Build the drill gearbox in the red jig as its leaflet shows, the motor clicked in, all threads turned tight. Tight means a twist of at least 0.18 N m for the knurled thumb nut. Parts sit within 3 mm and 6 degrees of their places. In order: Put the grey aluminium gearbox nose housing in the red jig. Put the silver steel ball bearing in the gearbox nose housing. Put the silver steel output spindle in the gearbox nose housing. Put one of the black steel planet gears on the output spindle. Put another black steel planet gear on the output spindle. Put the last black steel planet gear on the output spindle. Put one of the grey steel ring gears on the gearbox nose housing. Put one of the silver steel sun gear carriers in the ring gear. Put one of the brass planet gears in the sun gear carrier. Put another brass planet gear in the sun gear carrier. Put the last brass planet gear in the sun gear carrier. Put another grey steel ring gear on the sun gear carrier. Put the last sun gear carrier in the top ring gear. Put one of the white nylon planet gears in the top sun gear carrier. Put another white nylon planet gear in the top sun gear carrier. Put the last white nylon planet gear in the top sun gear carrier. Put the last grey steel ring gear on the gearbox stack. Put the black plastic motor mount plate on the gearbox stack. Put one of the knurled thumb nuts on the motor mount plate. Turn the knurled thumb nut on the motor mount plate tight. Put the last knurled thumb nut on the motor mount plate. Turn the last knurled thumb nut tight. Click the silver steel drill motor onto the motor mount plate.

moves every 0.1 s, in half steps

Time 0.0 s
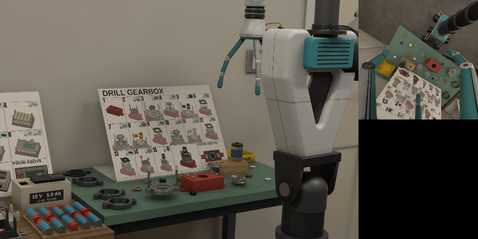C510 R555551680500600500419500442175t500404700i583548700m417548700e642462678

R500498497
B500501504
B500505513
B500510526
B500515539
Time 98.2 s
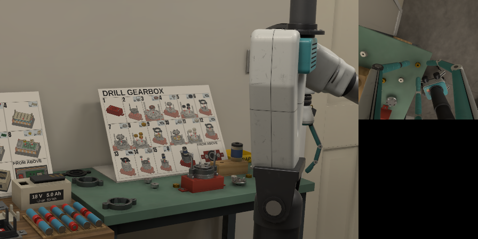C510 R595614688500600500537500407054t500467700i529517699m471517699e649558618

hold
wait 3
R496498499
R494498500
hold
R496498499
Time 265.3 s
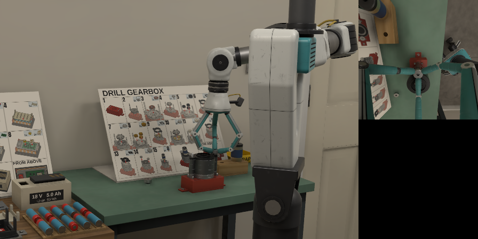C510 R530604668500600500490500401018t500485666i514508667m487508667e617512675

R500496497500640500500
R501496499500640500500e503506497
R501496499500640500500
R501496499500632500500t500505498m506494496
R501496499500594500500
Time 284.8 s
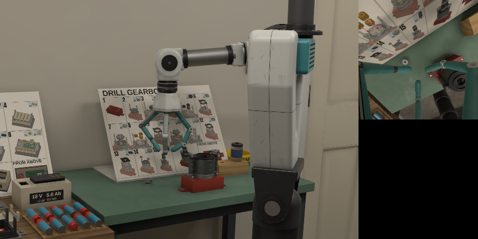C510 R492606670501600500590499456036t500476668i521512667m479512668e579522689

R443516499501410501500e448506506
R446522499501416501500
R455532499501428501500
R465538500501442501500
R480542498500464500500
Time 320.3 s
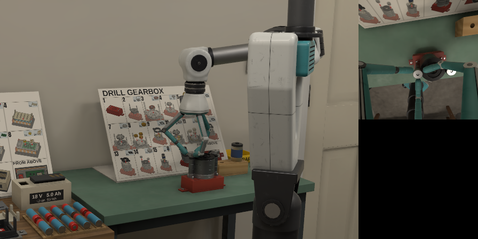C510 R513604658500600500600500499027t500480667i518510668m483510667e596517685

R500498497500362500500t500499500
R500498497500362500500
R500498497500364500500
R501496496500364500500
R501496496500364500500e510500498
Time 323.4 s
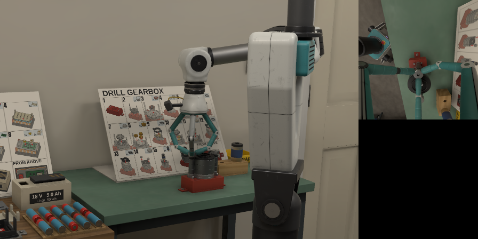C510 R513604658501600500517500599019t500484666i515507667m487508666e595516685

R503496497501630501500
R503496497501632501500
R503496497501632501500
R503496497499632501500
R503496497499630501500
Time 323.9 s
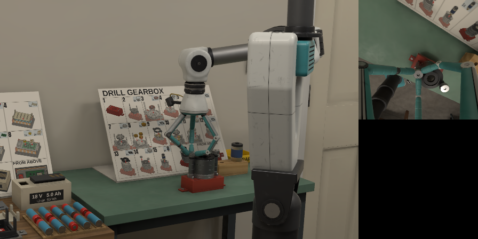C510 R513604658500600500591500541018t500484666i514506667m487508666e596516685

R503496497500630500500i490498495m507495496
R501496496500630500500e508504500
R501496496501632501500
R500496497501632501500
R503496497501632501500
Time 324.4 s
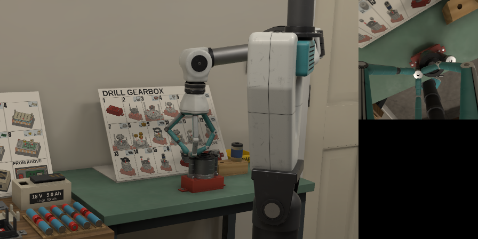C510 R513604658500600500585500448018t500484666i514507667m487508666e596517685

R500496497500632500500
R500494497500630500500
R500494497500630500500
R501496496500630500500
R501496496500632500500
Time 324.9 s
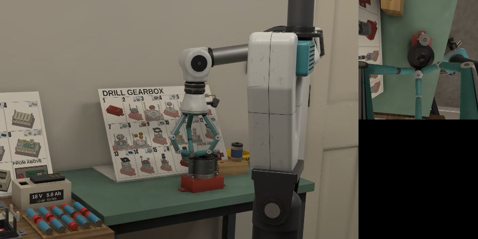C510 R513604658500600500505500400018t500485666i514507667m487508667e596517685

R501494496500632500500
R503494497500632500500t500505498i490498495
R501496499501632501500
R500496497501624501500e507500498
R500496497500588500500
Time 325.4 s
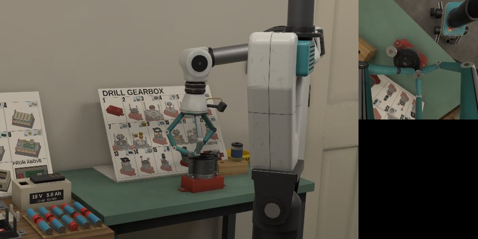C510 R513604658500600500421500439018t500485666i514507667m487509667e596516685

R500496497500546500500t500503498i490499494
hold
Ri490501495m506493496
Ri489500495
Rt500504498m507493495
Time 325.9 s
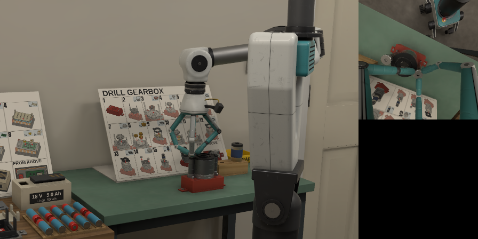C510 R513604658500600500410500456018t500484666i514507667m487509667e596517685

R501496499500494500500t500502499i494500498m504496498
R501498499500480500500t500500499i500499500m501500500
R501498499500452500500t500499500i501500500m499501500
R501498499500416500500t500498500i502501500m498501500
R501498496500388500500t500498500i502501500m498501500
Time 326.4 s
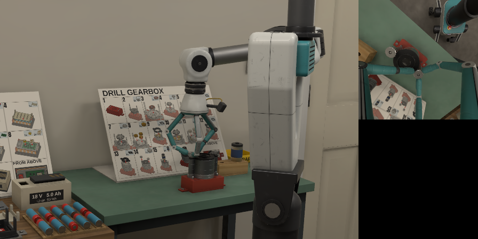C510 R513604658500600500429500429023t500483666i516508667m485510667e596516685

R501498496500372500500t500498500
R501498496500368500500t500499500
R503498497501366499500i501501500m499500500
R501498499501366499500t500499501i501502500m498500500e503502500
R500498497500366500500
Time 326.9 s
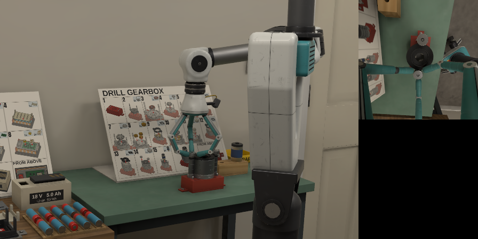C510 R513605658500600500520500402027t500481667i518509667m483511667e596516685

R500496497500366500500t500499501
R501496496500366500500
R501496496500366500500
R501498496500366500500
R500498497500366500500
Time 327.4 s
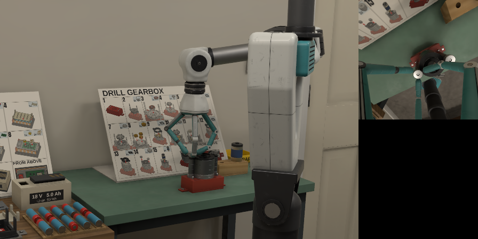C510 R513604658500600500593500463028t500480667i518510667m483511667e596516685

R501498499500366500500
R501498499500366500500e507500498
R503498497500366500500
R501496496500366500500
R501496496500366500500
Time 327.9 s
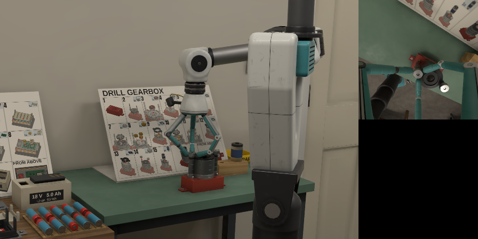C510 R513604658500600500581500558028t500480667i518510667m483511667e596517685

R500498497500366500500
R500498497500364500500
R500498497500366500500
R500498497500366500500e508500500
R503498497500366500500
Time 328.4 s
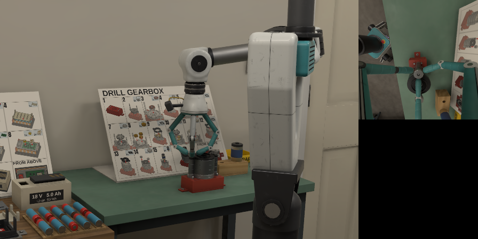C510 R513604658500600500495500600028t500480667i518510667m483511667e595516685

R501496499500366500500
R503498497500366500500
R500498497500366500500
R500498497500390500500
R500496497500432500500
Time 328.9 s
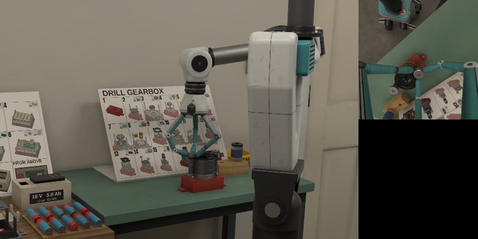C510 R513604658500600500417500556028t500480667i518510667m483511667e596516685

R501496496500470500500
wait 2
R501498499
hold
Rt500502500i497499500m502498500
Rt500505500i496498500m504497500
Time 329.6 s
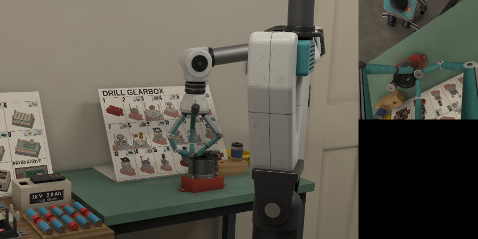C510 R513604658500600500413500550025t500481667i516509667m484510667e596516685

Ri496498500
Rt500501500i499500500m501500500
Rt500502498i495497497m504498497
Rt500508494i489494493m511494493
Rt500513491i483490489m516490489
Rt500512493m515491491
R501496496500506500500
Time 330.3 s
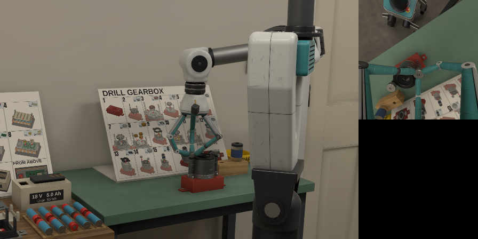C510 R513605658500600500413500550018t500486665i514508666m487508666e596516685

R501496496500542500500
R501496496500582500500
R501496496500612500500
R501496496500624500500t500509495i484495492m510490493e504504498
R500496497500626500500t500510495i482495491m511488493
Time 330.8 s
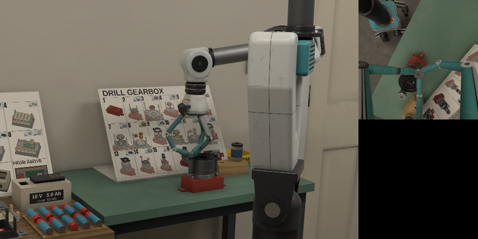C510 R513605658500600500453500589018t500485665i516506666m489510666e596516685

R500496497500628500500t500511494i481495490m511488492
R500496497500628500500
R500496497500630500500m511488492
R500496497500628500500
R500496497500628500500
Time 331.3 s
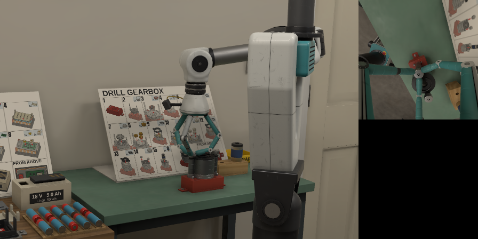C510 R513605658500600500544500590018t500485665i516505667m489510666e596516685

R501496499500630500500i480497490m511487492
R501496499500624500500
R503496497499588499500i480501490m511484491
R503496497500546500500i479504490m509482491
Rt500510495i479506490m508480491
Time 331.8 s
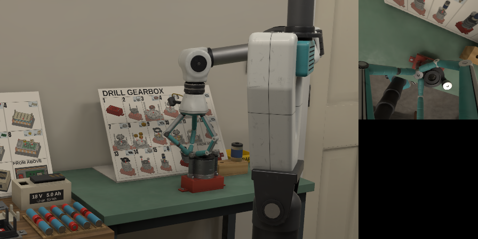C510 R512605658500600500593500536018t500486665i516500666m490514666e595516685

Ri479507490m508479491
hold
Ri478508490m508478490
Rt500505498i490501496m506492496
R504494496t500501500i500499500m501500500
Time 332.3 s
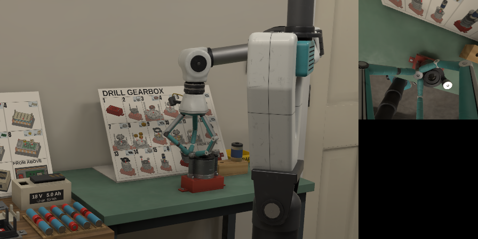C510 R512604659500600500594500534018t500486665i515501666m488513666e595516685

Rt500499500i501500500m500501500
R504494496t500498500i502501500m499501500
Rt500498499m498501500
Rt500498499i502502499m497502500
R500496497t500494500i505507500m494501500
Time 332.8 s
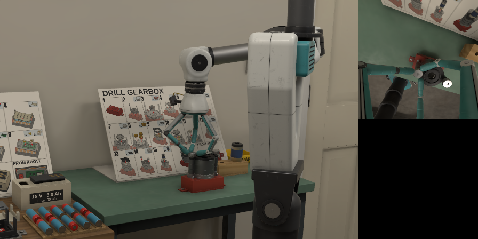C510 R513604658500600500594500534024t500482665i518501667m487514667e596516685

R500494497t500494502i504508501m494499501
R500484497t500496502i502507501m495498501
R500466497i500504501m497498501
R501446496
R501428496i499502500m499499500e517500497
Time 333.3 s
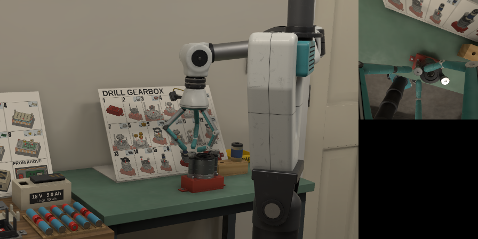C510 R513599658500600500594500534034t500477667i521511668m480512668e597516685

R501428496e513500495
R500438497
R501460496
R501478496
hold
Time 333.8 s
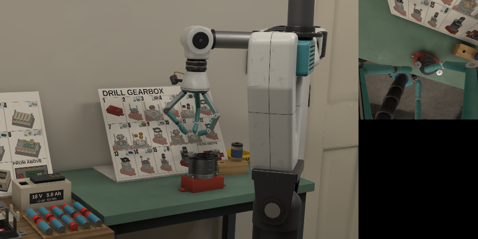C510 R513588658500600500594500534034t500477667i520512668m480512668e597516684

hold
hold
Rt500500501
Rt500491511i507504510m493504510
Rt500468526i526515526m474515526
Rt500444529i548527530m452527530
